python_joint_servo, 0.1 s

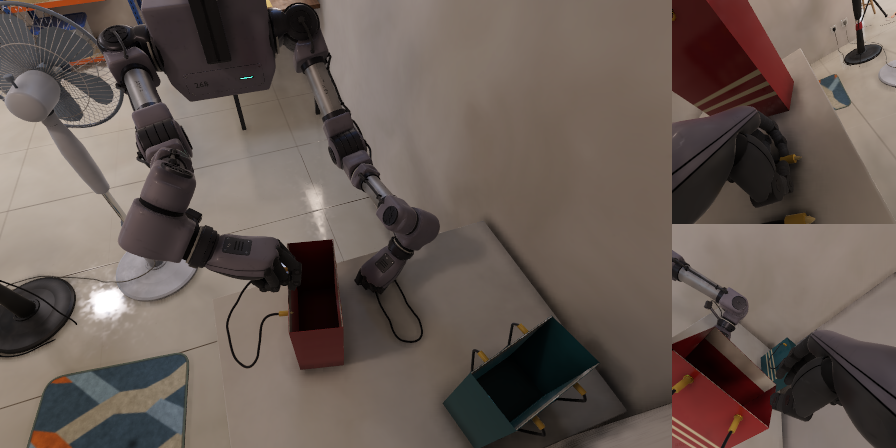R joints 75 -14 44 43 -84 -63, 726 42 1061, 26 30 -92, 11 94 33, 20, tips 15 29 124, 22 64 125, 5 64 125, -11 40 66, -27 38 59. L joints 42 11 60 45 -94 -69, 612 262 760, -5 -3 -100, -34 94 -1, 0, tips 14 -36 108, 21 -53 109, 5 -43 68, -11 -40 60, -27 -38 55. Torso joints 356. Base. Camera 1053 64 1615, -60 15 -78, 26 97 -2
right.servo_j([1.317, -0.245, 0.760, 0.756, -1.460, -1.107])
right.gripper.move(0.020)
right.move_thumb(0.015, 0.029, 0.124)
right.move_index(0.022, 0.064, 0.125)
right.move_middle(0.005, 0.064, 0.125)
right.move_ring(-0.011, 0.040, 0.066)
right.move_little(-0.027, 0.038, 0.059)
left.servo_j([0.740, 0.188, 1.051, 0.793, -1.643, -1.202])
left.gripper.move(0.000)
left.move_thumb(0.014, -0.036, 0.108)
left.move_index(0.021, -0.053, 0.109)
left.move_middle(0.005, -0.043, 0.068)
left.move_ring(-0.011, -0.040, 0.060)
left.move_little(-0.027, -0.038, 0.055)
torso.move(0.356)
base.move(0.000, 0.000, 0.000)

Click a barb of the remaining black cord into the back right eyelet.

right.servo_j([1.285, -0.248, 0.770, 0.750, -1.447, -1.124])
right.gripper.move(0.019)
right.move_index(0.022, 0.064, 0.126)
right.move_little(-0.027, 0.037, 0.059)
left.servo_j([0.751, 0.200, 1.120, 0.805, -1.695, -1.136])
left.move_thumb(0.018, -0.048, 0.102)
left.move_index(0.020, -0.042, 0.102)
left.move_middle(0.005, -0.043, 0.066)
left.move_ring(-0.011, -0.041, 0.058)
left.move_little(-0.027, -0.038, 0.054)
